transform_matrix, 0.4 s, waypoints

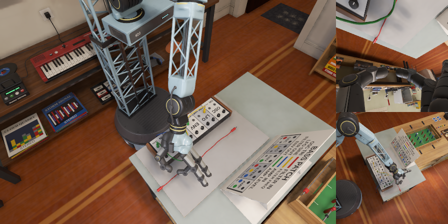R 741 -428 987, 32 -50 -81, 92 38 12, 18, tips 0 -22 158, 30 125 156, 0 19 160, -30 125 157. Base. Camera 941 -616 1787, -42 39 -82, 74 67 -6
matrix: -0.246 0.916 0.316 0.741 0.778 0.381 -0.499 -0.428 -0.578 0.123 -0.807 0.987; gripper: 0.018; thumb: 0.000 -0.022 0.158; index: 0.030 0.125 0.156; middle: 0.000 0.019 0.160; ring: -0.030 0.125 0.157
base: 0.000 0.000 0.000

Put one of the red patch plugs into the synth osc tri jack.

matrix: -0.032 0.993 0.114 0.754 0.788 0.095 -0.608 -0.451 -0.615 0.070 -0.786 0.943; ring: -0.030 0.124 0.157
